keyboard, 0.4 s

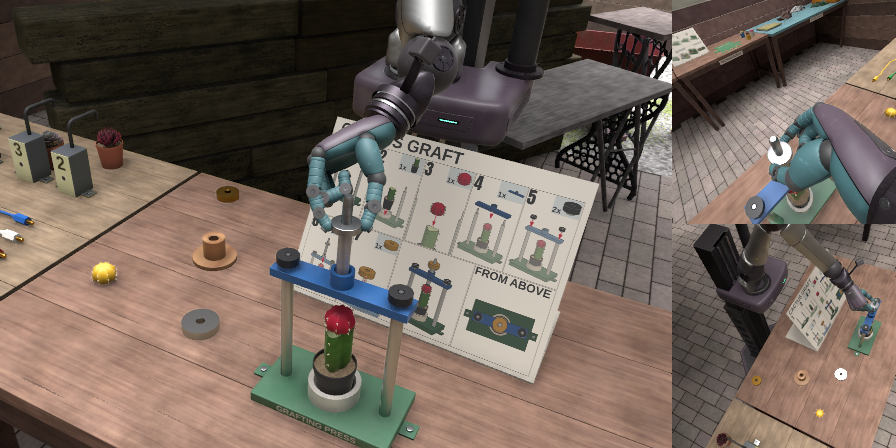R 30 370 608, 7 68 -73, -100 1 -8, 18, tips 14 23 124, 15 67 125, 7 45 63, -10 43 56, -22 42 51. Base. Camera 1479, 3 52 85, 100 -5 0

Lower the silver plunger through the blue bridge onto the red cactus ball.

> f10 x15
